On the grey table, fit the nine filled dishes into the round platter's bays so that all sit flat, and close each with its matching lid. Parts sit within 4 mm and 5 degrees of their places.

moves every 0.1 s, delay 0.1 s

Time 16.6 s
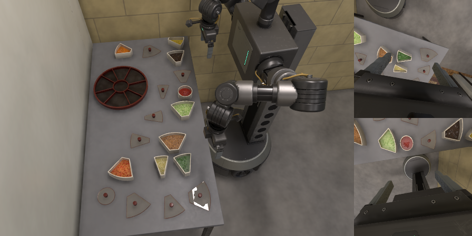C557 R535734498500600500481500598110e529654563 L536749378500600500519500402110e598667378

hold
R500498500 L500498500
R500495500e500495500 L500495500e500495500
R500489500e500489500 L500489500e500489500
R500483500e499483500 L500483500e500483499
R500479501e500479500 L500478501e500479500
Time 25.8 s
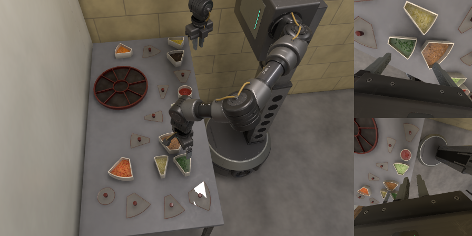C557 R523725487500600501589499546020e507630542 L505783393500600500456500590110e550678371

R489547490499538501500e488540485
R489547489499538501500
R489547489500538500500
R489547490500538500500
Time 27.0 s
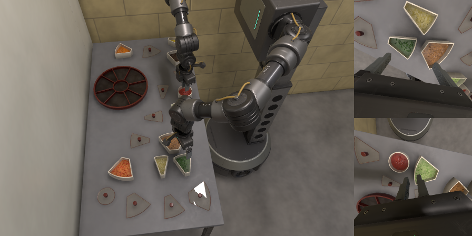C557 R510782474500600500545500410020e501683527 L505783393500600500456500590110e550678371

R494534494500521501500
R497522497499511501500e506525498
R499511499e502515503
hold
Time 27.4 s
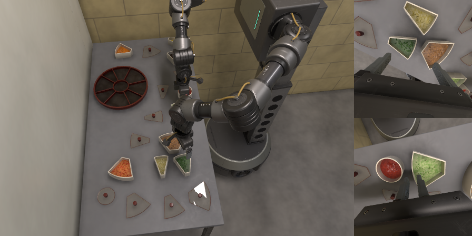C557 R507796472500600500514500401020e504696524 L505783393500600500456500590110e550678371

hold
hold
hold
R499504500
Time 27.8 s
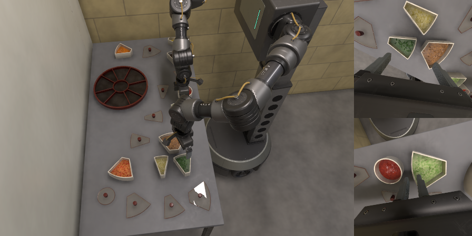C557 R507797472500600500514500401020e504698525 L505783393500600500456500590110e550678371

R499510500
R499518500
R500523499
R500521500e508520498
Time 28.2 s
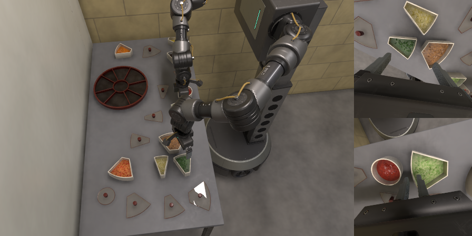C557 R507800471500600500514500401020e505700524 L506783393500600500456500590110e550678371

R500515500500499500500e506517500
R500507500e503510501
hold
R500500500
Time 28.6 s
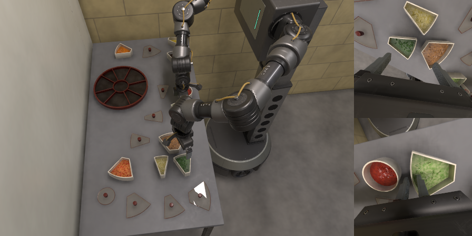C557 R507807471500600500515500401020e508707524 L506783393500600500456500590110e550679371

R500500501500500500480
hold
hold
hold
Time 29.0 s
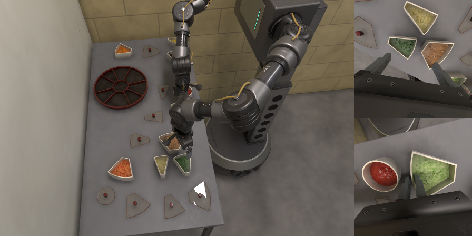C557 R507807471500600500515500401006e508707524 L506783393500600500456500590110e550678371

hold
hold
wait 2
R500494500 L500505500500503500460
R500486500 L500513500500507500460
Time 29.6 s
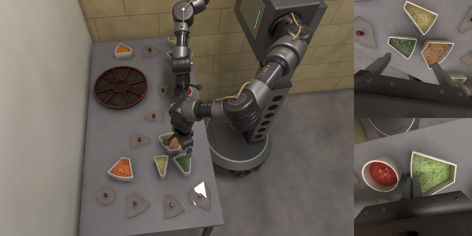C557 R507807471500600500515500401003e508707524 L505783393500600500457500590110e550678371

R500472500 L501524500500511500460
R497462502500502500500 L500531501500514500460
R487460512500506500500 L500528501500511500460
R476465523500511499500 L500520501500506501460e498517503
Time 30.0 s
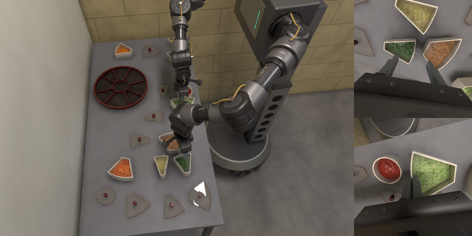C557 R506795472500600500513500401003e505701526 L505793393501600500471500596066e548683372

R464479534500515499500 L500509501500502501462
R457491541500518500500
R454499544500520500500
R453500544500520500500 L500500500
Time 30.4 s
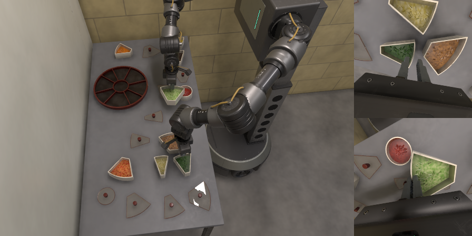C557 R491788485500600500492500400003e497695538 L506797393500600500474500597020e548687373

R453500544500520500500
R453499543500520500500
R453499543500520501500
R453499543500520501500
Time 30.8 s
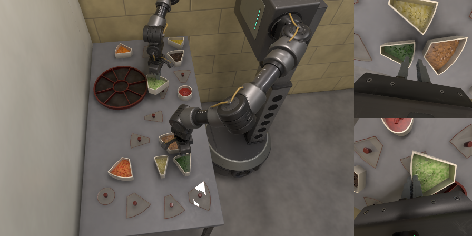C557 R473788502501600500465500406003e492695553 L505797393500600500474500597020e548688373

R453499544500520501500
R454499543500519500500
R458500539500518501500
R465501532500515501500
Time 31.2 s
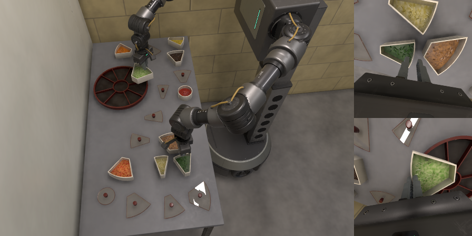C557 R454788519501600500441500419003e490695561 L505797393500600500474500597020e548688373

R477504521500510501500
R487507511500505501500
R495506504500502501500
hold
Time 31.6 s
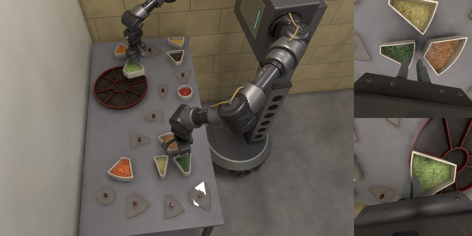C557 R445790527500600500431500427003e491696560 L505797393500600500474500597020e548688373

hold
hold
R501505501 L500504501
R501511501 L500510501
R501520500 L501518501
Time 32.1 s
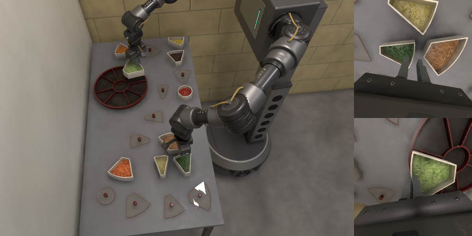C557 R446792527500600500431500428003e491697560 L505798393500600500474500597020e548688373

R499523499 L500522500
R500523499 L500521500
R499517500500500500500 L500515500
R500513500
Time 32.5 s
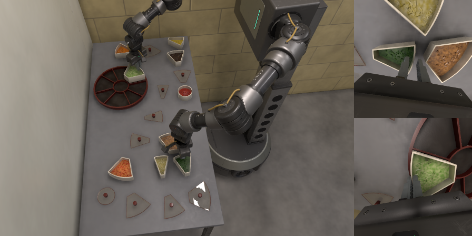C557 R445801527500600500431500428003e494704555 L505806393500600500474500597020e547693375

R500510500 L501502501
hold
R500503500
hold
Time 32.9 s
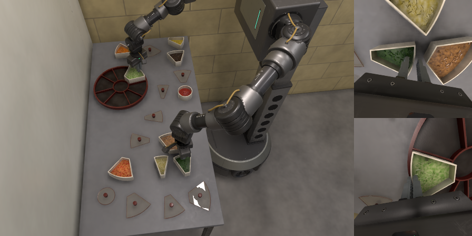C557 R445804527500600500431500428003e496707550 L506807393500600500474500597020e546695376

L499500500500500500480
hold
hold
hold
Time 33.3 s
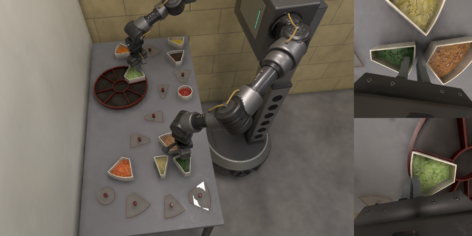C557 R445804527500600500431500428003e496707549 L506807393500600500474500597012e546695376

hold
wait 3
R500503500500500500511
hold
hold
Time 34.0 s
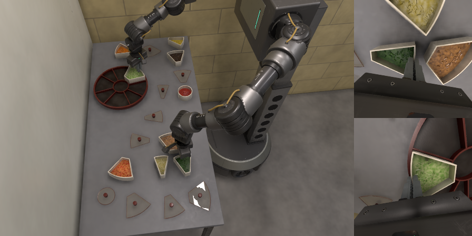C557 R445804527500600500431500428005e496707549 L506807393500600500474500597003e546695376

hold
R500496500500500500508 L500497500
R500490500 L500491500
R502479500 L500479500500499500500
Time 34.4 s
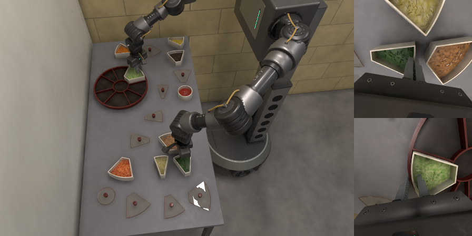C557 R446804527500600500431500428022e496707549 L506806393500600500474500597003e547694376

R507467499 L500465500500498500500
R521466496e485471545 L500459499500491500500
R540477490 L499464499500480500500
R557490486 L498474497500470500500
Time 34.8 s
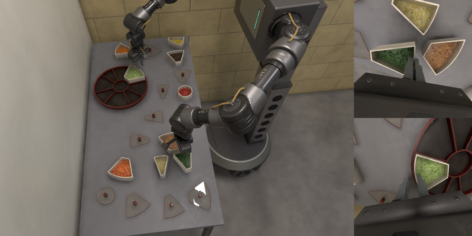C557 R450792526500600500431500428022e491699562 L505794393500600500466499594003e549687372

R563496483 L498486496500465499500
R562499482e500503512 L497494495500463499500
R557501484e500499502 L497499496500462500500e499502499
R547501487e500500497 L497499497499463500500
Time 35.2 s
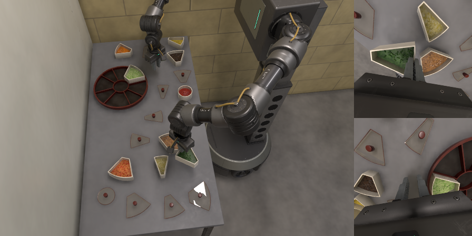C557 R474790520499600500431499428022e490698573 L504788392500600501427500568003e551685371

R535501492e501503498 L497499497499463500500
R520500496e500501497 L497499497500463500500
Re500501498 L498500497500463500500
R502501499 L498500497500462500500
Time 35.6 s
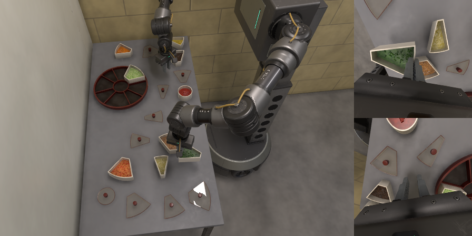C557 R486790517499600500431499428022e490698572 L503788390500600500403500523003e551686371

L497500496500463500500
L498500496500463499500
L498499497500463500500
L497499497499463500500
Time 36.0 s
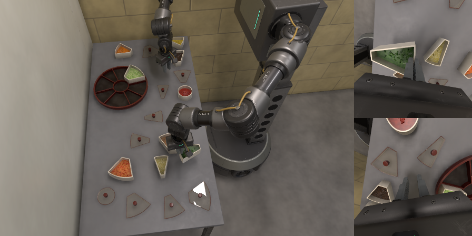C557 R486791517500600500431500428022e490698572 L502788389500600500404500472003e552689370

L498500496499462500500
L497500497500463500500
L498500497500463500500
L497499497500463500500e500503501
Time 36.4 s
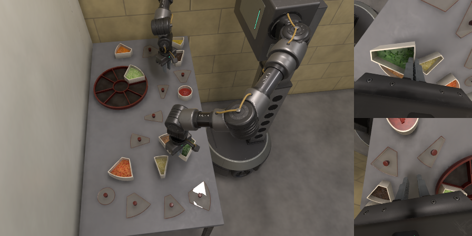C557 R486791517500600500431500428022e490698572 L501788387500600500430500428003e553692370

L497499497500462500500
L498499497500464500500
L498500497501466500500
L498499497501472500500
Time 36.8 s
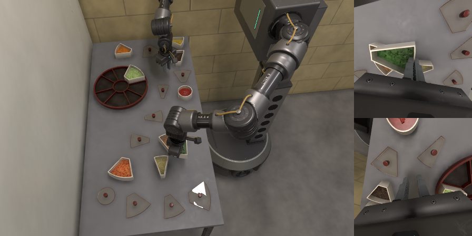C557 R486791517500600500431500428022e490698572 L500788386500600500474500403003e553694371

L499500498500480500500
L500499499500488500500
L500499500
hold
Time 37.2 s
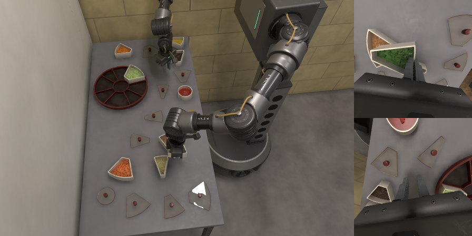C557 R486791517500600500431500428022e490698572 L500788385500600500499500400003e553695371

hold
B500500502
B500500510
B500500523
R501499499 L501500499 B500500536
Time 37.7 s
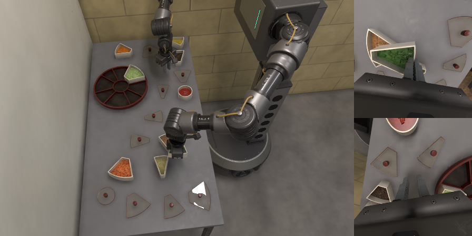C557 R486791516500600500432500427022e490698571 L501788384500600500500500400003e555695370

L502500498 B500500547
R501499497 B500500556
B500500565
L501499500 B500500571
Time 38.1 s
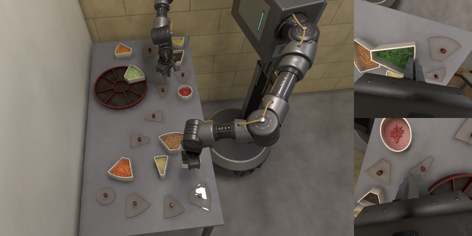C557 R487791499500600500442500419022e483698554 L519788371500600500513500401003e574695364

L501499500500499500500 B500500575
B500500578
B500500579
B500500577
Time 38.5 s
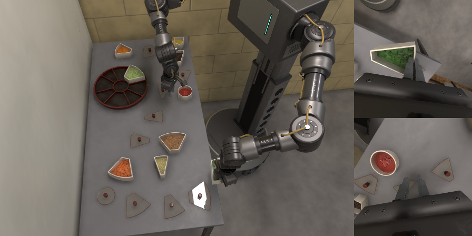C557 R493791471500600500461500408022e477698525 L553788354500600500535500406003e608695359

B500500573
B500500567
B500500559
B500500550
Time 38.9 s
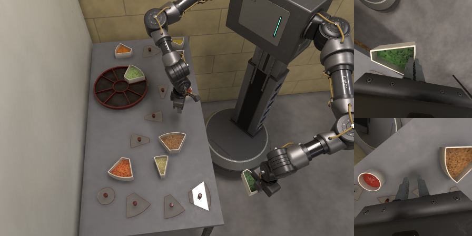C557 R505791446500600500482500402022e478698495 L589788344500600500555500416003e642695362

L499499501 B500500539
B500500527
R499500502 L498499501 B500500515
L497499501500501500500 B503500505
